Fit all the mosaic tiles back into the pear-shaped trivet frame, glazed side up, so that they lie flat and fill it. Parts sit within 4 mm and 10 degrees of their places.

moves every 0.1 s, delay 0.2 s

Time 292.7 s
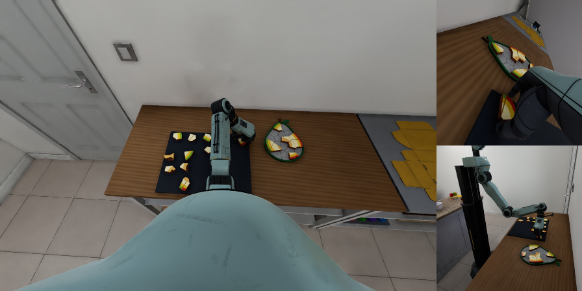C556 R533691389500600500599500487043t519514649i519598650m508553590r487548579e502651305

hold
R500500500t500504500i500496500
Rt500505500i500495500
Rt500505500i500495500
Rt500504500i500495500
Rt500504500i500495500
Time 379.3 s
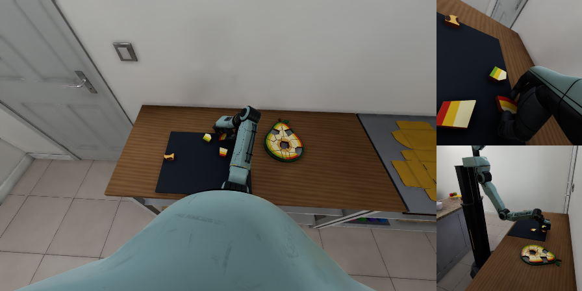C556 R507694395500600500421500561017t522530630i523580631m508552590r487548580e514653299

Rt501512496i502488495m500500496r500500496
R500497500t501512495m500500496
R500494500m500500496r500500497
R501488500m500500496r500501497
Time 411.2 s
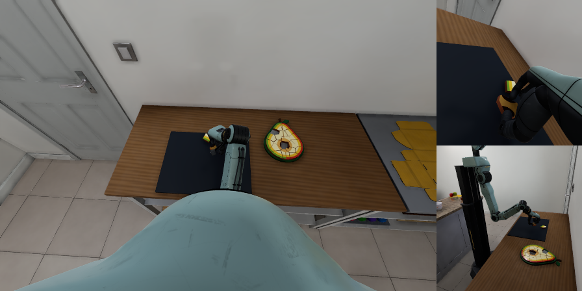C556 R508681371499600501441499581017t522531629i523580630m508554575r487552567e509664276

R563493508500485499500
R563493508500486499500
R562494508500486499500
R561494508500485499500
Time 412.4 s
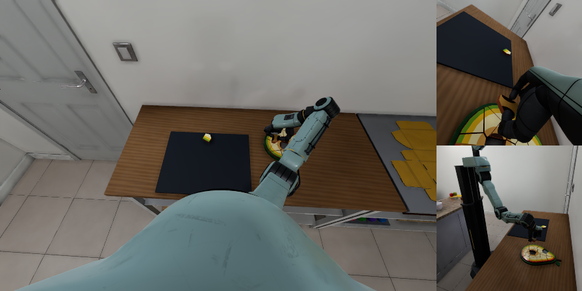C556 R578675381499600500406500535017t522531629i523580630m508554575r487552567e554628310

R524499503501495499500
R518499502501496499500
R512499501500497499500
R506500501
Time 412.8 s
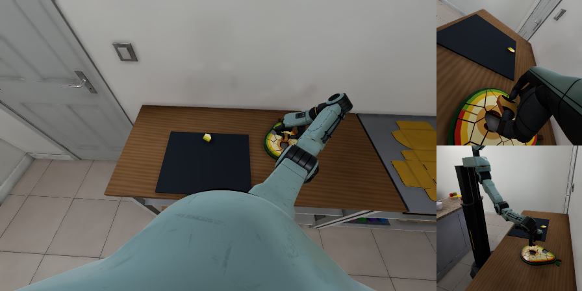C556 R588675382500600500404500527017t522531629i523580630m508554575r487552567e562614315

hold
hold
hold
hold
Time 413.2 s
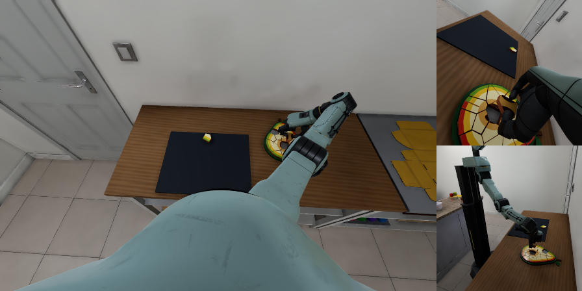C556 R590675383500600500403500526017t522531629i523580630m508554575r487552567e563611316

hold
R500503500e501501500
R500510500e501508501
R500518500e501515500
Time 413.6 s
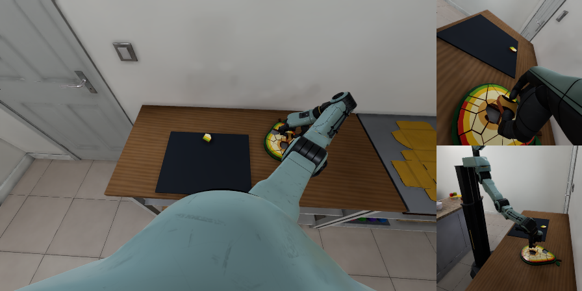C556 R590675383500600500403500526017t522531629i523580630m508554575r487552567e563611316

R500523500e501517501
R500520500e501517501
R500517500e501518500
R500516500e501518500
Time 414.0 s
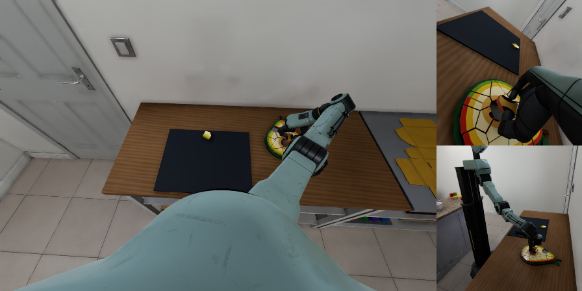C556 R590677382500600500403500526017t522531629i523580630m508554575r487552567e563611316

R500513500e500519500
Re500514500
hold
hold
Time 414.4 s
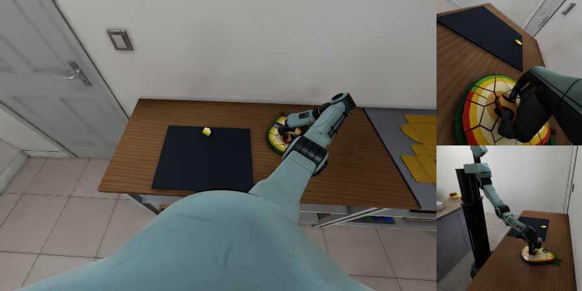C556 R590675383500600500403500526017t522531629i523580630m508554575r487552567e563611316

hold
hold
R499500499
R499500499500501501500
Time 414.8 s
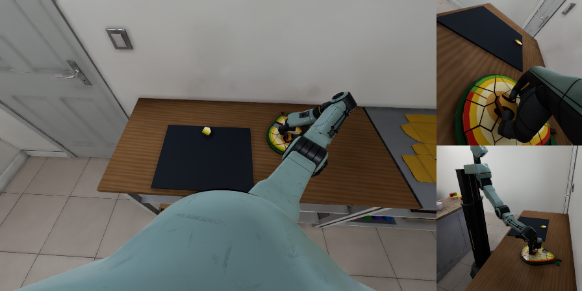C556 R590675383500600500403500526017t522531629i523580630m508554575r487552567e563611316

R499502499t501512495i501489496
R500504499
R500506500
R500506500
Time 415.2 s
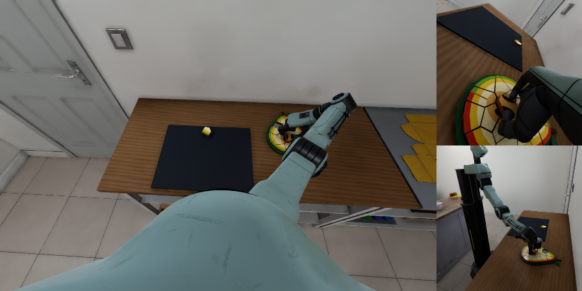C556 R589676382500600500404500527017t522531629i523580631m508554575r487552567e563612316

R500505500
R500504500
hold
R500501500
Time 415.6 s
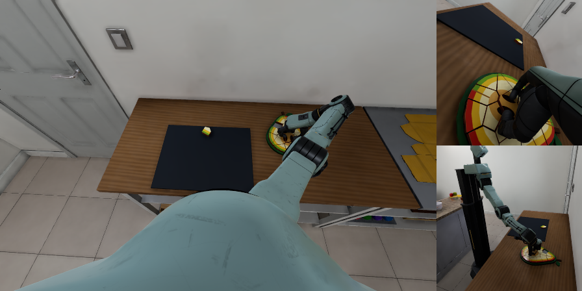C556 R590678382500600500404500527017t523531629i523580631m508554575r487552567e563611316

hold
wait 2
R500500500t501506498i501494498
R500501500500499500500t501500500i500499500
Rt500499500i500501500
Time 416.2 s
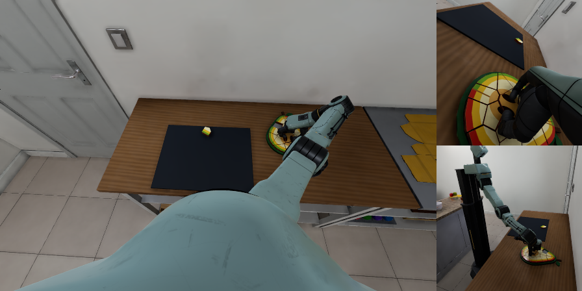C556 R590678382500600500404500527017t523531629i523580631m508554575r487552567e563611316

hold
Rt499498500i500502500
R500499500i500503500
R500497500t500495500i499507500m500500501r500500501
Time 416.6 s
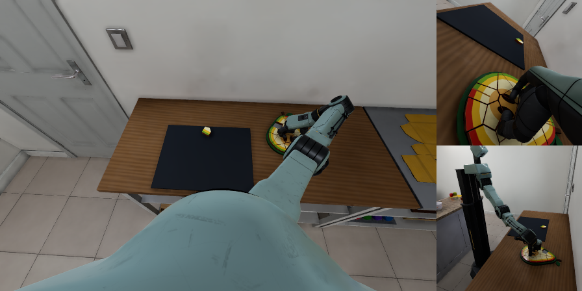C556 R590678382500600500403500526018t523530629i523580631m508554575r487552567e564610317

R499494500t500493500i499508499m500499506r500498505
R499489500t500496499m500499507r500498506
R497485501i500502500m500500507r500499506
R489486503m500500507r500499506
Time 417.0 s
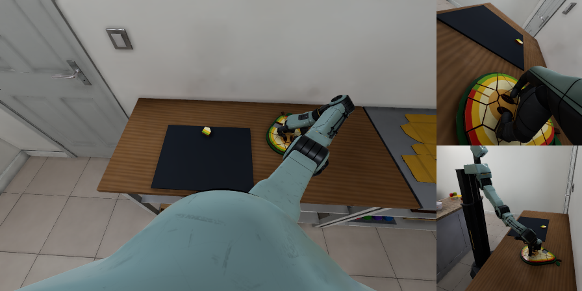C556 R589676382500600500403500526027t522524629i522588630m508553579r487551570e563611316

R479490505500501500500m500499506r500499506
R468495507500502500500m500499505r500498505
R458498509500502500500
R449500511500503500500
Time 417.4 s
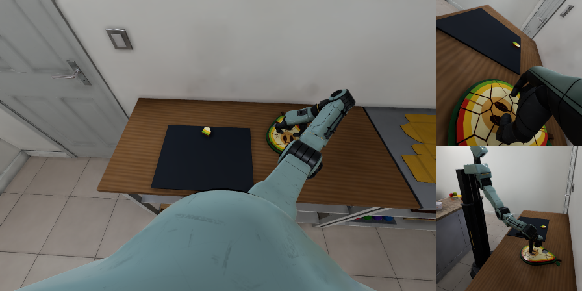C556 R581671384500600500404500527027t522524629i522589631m508552588r487549579e557620315

R443501512500503500500
R441501512499503501500
R441500511500503501500
R441500510500503501500
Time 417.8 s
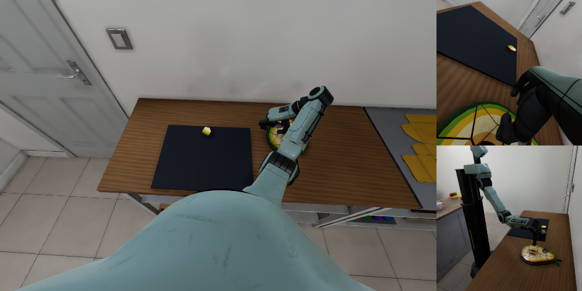C556 R560671389501600500405501531027t522524629i522589631m508552589r487548580e543632314

R440501508500504501500
R439500507500504501500
R439500505500503501500
R439500504500503500500
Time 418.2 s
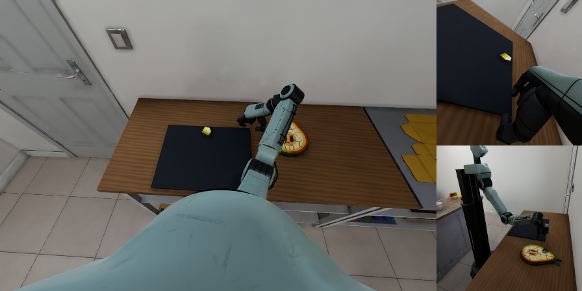C556 R534671392500600500407501536027t522524629i522589631m508552589r487548580e529641312

R440501502500503500500
R440501501501503501500
R442502501501503501500
R451504500500503501500
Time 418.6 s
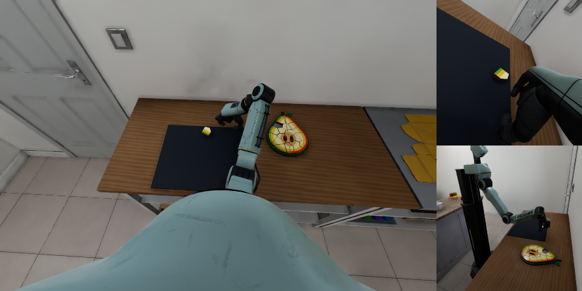C556 R504671394501600500409501541027t522524628i522589631m508552589r487548580e516647309

R462506500
R475509499500501501500
R486510500
R494507500
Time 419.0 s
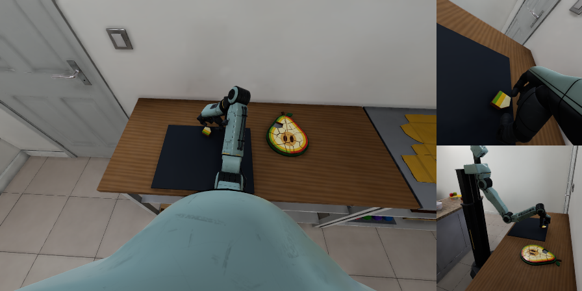C556 R486674394501600500410501544027t522524628i522589631m508552589r487548580e508650306

hold
hold
hold
R500502500
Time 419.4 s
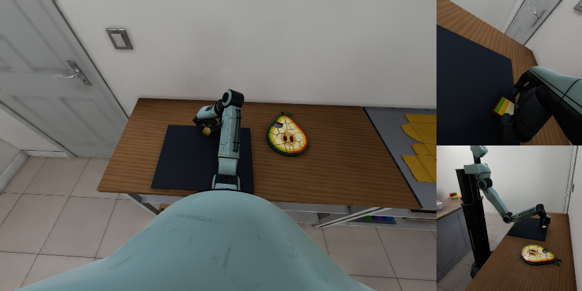C556 R485675394500600500410500544027t522524628i522589631m508552589r487548580e507650305

R500505500
R500507500
R500507500
R500506500
R500504500
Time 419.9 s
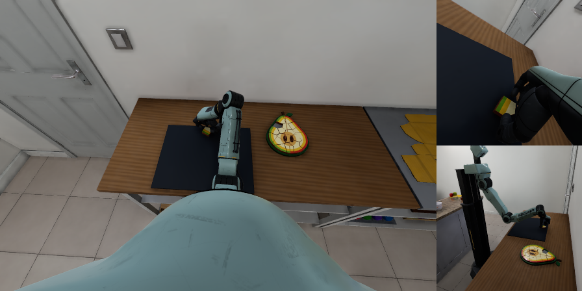C556 R485678394500600500410500544027t522524628i522589631m508552589r487548580e507651305

hold
hold
hold
Rt500503500i500496500
